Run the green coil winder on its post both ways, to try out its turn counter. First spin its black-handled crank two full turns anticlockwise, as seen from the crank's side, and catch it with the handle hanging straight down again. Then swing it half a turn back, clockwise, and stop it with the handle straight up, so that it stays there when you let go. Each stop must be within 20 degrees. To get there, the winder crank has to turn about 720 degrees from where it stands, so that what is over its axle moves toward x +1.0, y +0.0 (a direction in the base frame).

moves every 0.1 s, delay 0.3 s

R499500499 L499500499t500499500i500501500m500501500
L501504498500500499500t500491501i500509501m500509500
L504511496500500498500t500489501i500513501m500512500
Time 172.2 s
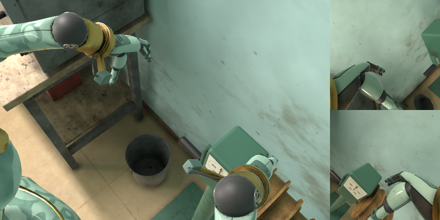C561 R541646296500600500573500568081t513490603i518589604m503590605e516618227 L482641356500600500427500432081t513510603i518411604m503411605e411615339

L510523492499500496500t500486501i500513501m500512500
L517536488498501493500t500488500i500512500m500512500
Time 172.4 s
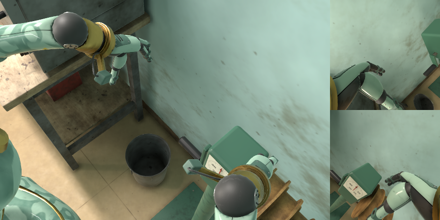C561 R541646296500600500573500568081t513490603i518589604m503590605e516619227 L482641355500600500427500432081t513509604i518412605m503411605e411615339

L521543487498501491500t500488500i500511500m500512500
L521546486498501491500t500495500i500502500m500502500
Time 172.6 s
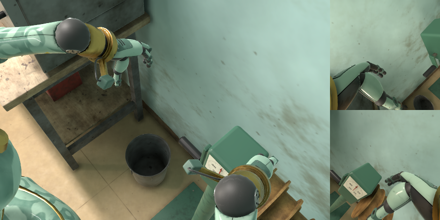C561 R541646296500600500573500568081t513490603i518589604m503590605e516619227 L484644355502600500427501432068t513501604i518422605m504420605e411616339

L521547486498501491500t501481498i500511499m500507499
R498500499 L521547487498501490500t500497500i500503500m500502500
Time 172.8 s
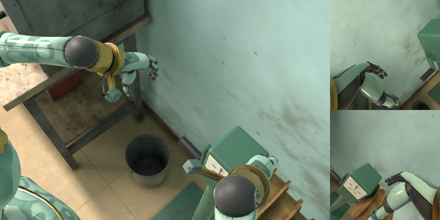C561 R541646296500600500573500568081t513490603i518589604m503590605e516619227 L488653352508600499426505433053t513494605i518429606m504427605e411617341

L521548488498501490500t501483497i500514498m500509499
L521548490498501491500t499506500i500497500m500501500
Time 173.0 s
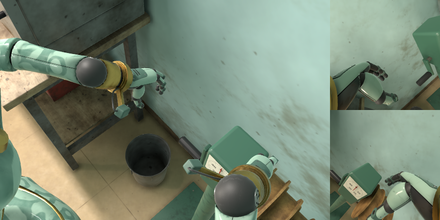C561 R541646296500600500573500568081t513490603i518589604m503590605e516619227 L494663349514599497426509433046t513489605i518432606m504430605e413619343

L521548491498501491500e529530513
L521548491498502490500
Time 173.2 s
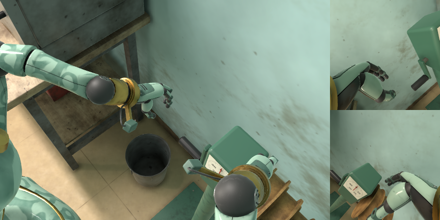C561 R541646296500600500573500568081t513490603i518589604m503590605e516618227 L499673347521598496427513433034t513482604i518437605m504433605e417621344

L519546492498501491500
L516541494499501492500
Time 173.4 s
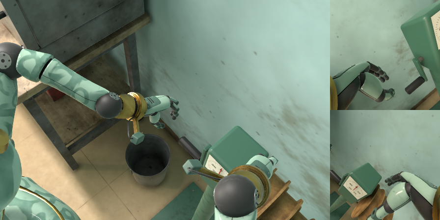C561 R541646296500600500573500568081t513490603i518589604m503590605e516618227 L504684345527596495427517434030t513480604i518439605m504436605e422625346

L511531496499501493500
L506520497499500495500
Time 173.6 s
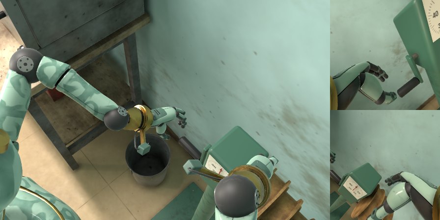C561 R541646296500600500573500568081t513490603i518589604m503590605e516618227 L509694343533594493427521434039t512486604i518435605m504434605e428633349

L503510499
hold
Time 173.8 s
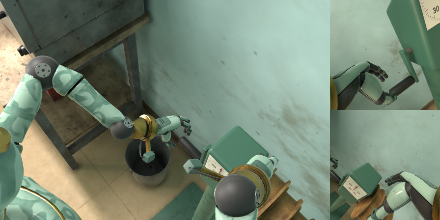C561 R541646296500600500573500568081t513490603i518589604m503590605e516618227 L513703342538592492428524435040t512487604i518434605m504434605e433641351

L499500500
hold
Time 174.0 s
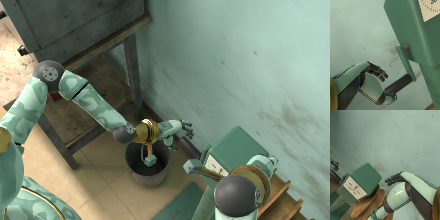C561 R541646296500600500573500568081t513490603i518589604m503590605e516618227 L514706341541591491429525434040t512487604i518434605m504434605e435646351

hold
hold
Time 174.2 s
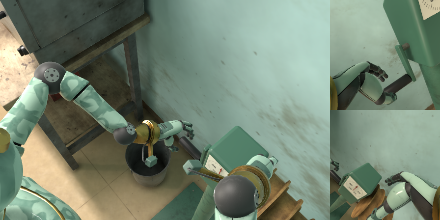C561 R541646296500600500573500568081t513490603i518589604m503590605e516618226 L514707341541591491429526434040t512487604i518434605m504434605e435647351

L498500500
L497500500
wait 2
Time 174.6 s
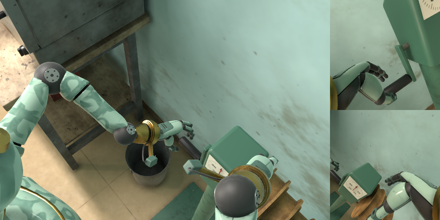C561 R541646296500600500573500568081t513490603i518589604m503590605e516618227 L515707341541591491429526434040t512487604i518434605m504434605e435647351

L499501500
L503508499
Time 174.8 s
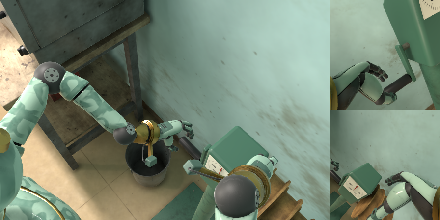C561 R541646296500600500573500568081t513490603i518589604m503590605e516618227 L514707341541591491429526434040t512487604i518434605m504434605e435647351

L507516498501500499500
L509523498
L511526498t501496500i500504500m500504500
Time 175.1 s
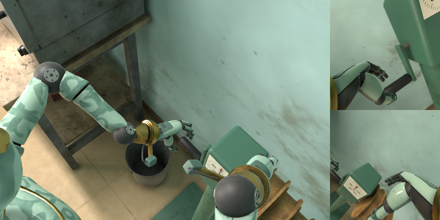C561 R541646296500600500573500568081t513490603i518589604m503590605e516618227 L514707342541591491429526434040t512487604i518434605m504434605e435647351

L510525498t501495500i500505500
L508522497i500505500m500504500e511522493
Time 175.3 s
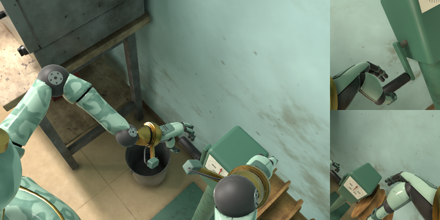C561 R541646296500600500573500568081t513490603i518589604m503590605e516618227 L516709341541591491429526434040t512487604i518434605m504434605e437650351

L505516497t500496500i500505500m500504500e507519495
L503510499t500497500i500505500m500504500e505512496
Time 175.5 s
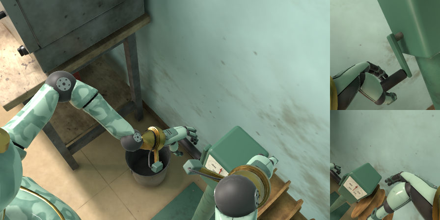C561 R541646296500600500573500568081t513490603i518589604m503590605e516618227 L519716341541591492429527435039t512486604i518435605m504435605e441654350

L500505500t500497500i500505500m500504500e504505497
Lt500497500i500505500m500504500
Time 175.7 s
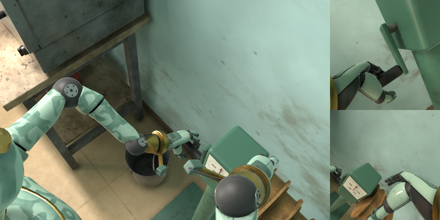C561 R541646296500600500573500568081t513490603i518589604m503590605e516619227 L521721340541591492429527435032t513483604i518439605m504438605e443659348

Lt500497500i500505500m500504500
Lt500497500i500505500m500504500
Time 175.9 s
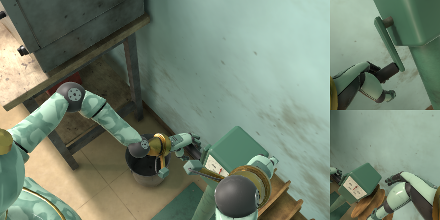C561 R541646296500600500573500568081t513490603i518589604m503590605e516619227 L522723340541591492429527435029t513482604i518441605m504440605e444661348

Lt500496500i500505500m500504500
Lt500496500i500505500m500504500
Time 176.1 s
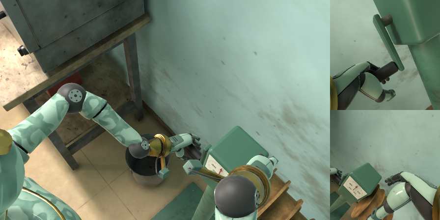C561 R541646296500600500573500568081t513490603i518589604m503590605e516619227 L523724340542591492429527435023t513480604i518445605m504443605e444662348

Lt500496500i500505500m500504500
Lt500496500i500503500m500504500
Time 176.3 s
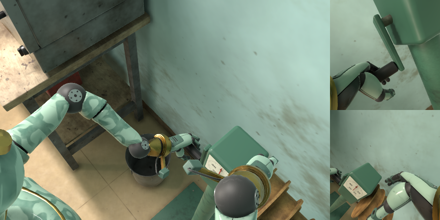C561 R541646296500600500573500568081t513490603i518589604m503590605e516619227 L523724340542591492429527435019t513478604i518448605m504445605e444662348

Lt500496500i500500499m500504500
Lt500496500m500504500
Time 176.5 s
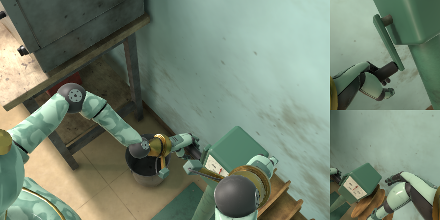C561 R541646296500600500573500568081t513490603i518589604m503590605e516619227 L523724340542591492429527435015t513476604i518450605m504447605e444662347

L495499496t499496500i500498500m500505500
L490499492t499496500m500505500
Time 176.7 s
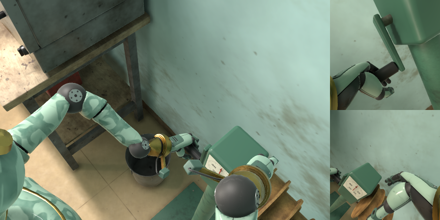C561 R541646296500600500573500568081t513490603i518589604m503590605e516619227 L523724340542591492429527435009t513474604i518453606m504450605e444661347

L482496486t500496500m500504500
L475490479t500496500
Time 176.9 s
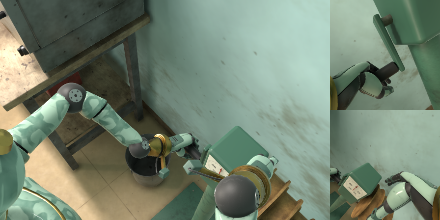C561 R541646296500600500573500568081t513490603i518589604m503590605e516619227 L523724340542591492429527435006t513471604i518453605m504453605e444661348

L471480475t500496500
L470470474t500499500i500502500e490483506
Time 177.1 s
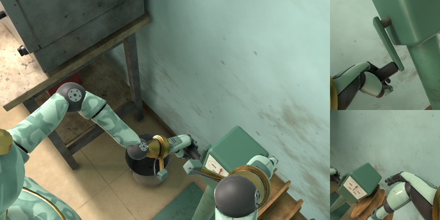C561 R541646296500600500573500568081t513490603i518589604m503590605e516619227 L522724339542591492429527435004t513470604i518451605m504455605e443661348

L475460479t500496498i500504499m500501499
L483453486t501493497i500507498m500503499
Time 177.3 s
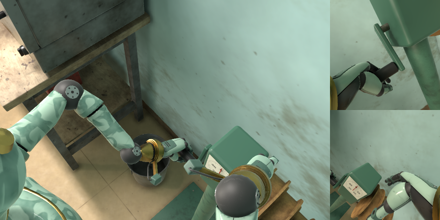C561 R541646296500600500573500568081t513490603i518589604m503590605e516619227 L516722334542591492429527435000t513467604i518451605m504458605e442660349

L494450495t501492496i499507497m500503498
L503449503t501493497m500503499
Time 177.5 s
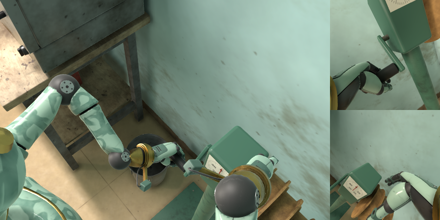C561 R541646296500600500573500568081t513490603i518589604m503590605e516619227 L510715329542590492429527435000t513465604i518450606m504458605e439656350

L514452513e488472496
L523458521e492480496
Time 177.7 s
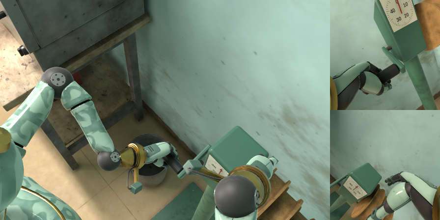C561 R541646296500600500573500568081t513490603i518589604m503590605e516618226 L506705325542590492429527434000t513464603i518453605m504458605e437649351

L530467528i500504499e500488495
L535477532e508496494
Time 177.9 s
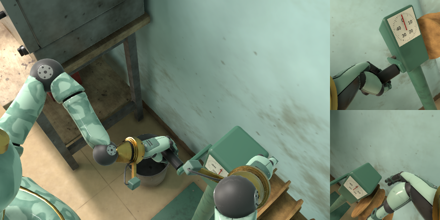C561 R540646296500600500573500568081t513490603i518589604m503590605e516618227 L507694326542591492429527435000t513463603i517455604m503459604e434640350

L537491534
L537504534
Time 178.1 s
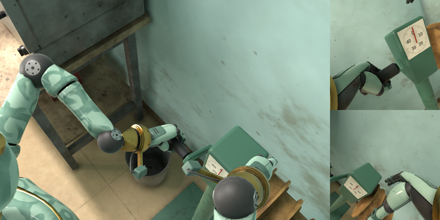C561 R540646296500600500573500568081t513490603i518589604m503590605e516618227 L511685330541591492429526435000t513463603i517455604m503459605e432636349

L533518531
L529529528
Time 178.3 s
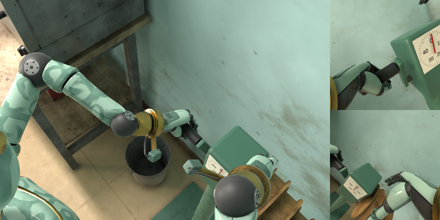C561 R541646296500600500573500568081t513490603i518589604m503590605e516618227 L519680337541591492429526435000t513463603i517455604m503459605e434634347

L522540522t500499500i500500499m500500499
L515548515t500500501i500499500m501500500
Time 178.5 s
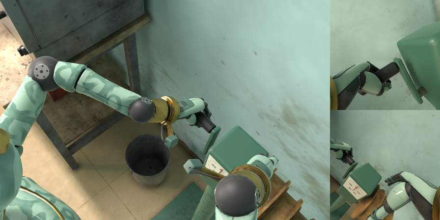C561 R541646296500600500573500568081t513490603i518589604m503590605e516618227 L526680343541591491429526435000t513463603i517455604m503459605e439636346

L505552506m501500500
L494554497t500499500m500501500e507538499
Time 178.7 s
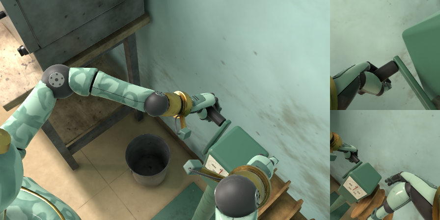C561 R541646296500600500574500568081t513490603i518589604m503590605e516618227 L533684350541591491429526435000t513463603i517455604m503459605e445641344

L483551488500500500500i500501500e497536504
L474546480e490532508
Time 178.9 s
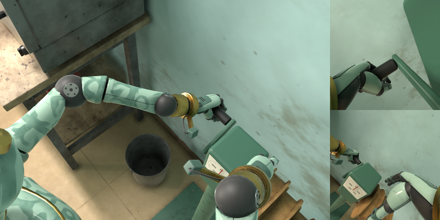C561 R541646296500600500574500568081t513490603i518589604m503590605e516618227 L539696355541591491429526435000t513464603i517454604m504459605e449649343

L467536472e485527510
L462526467e481521511
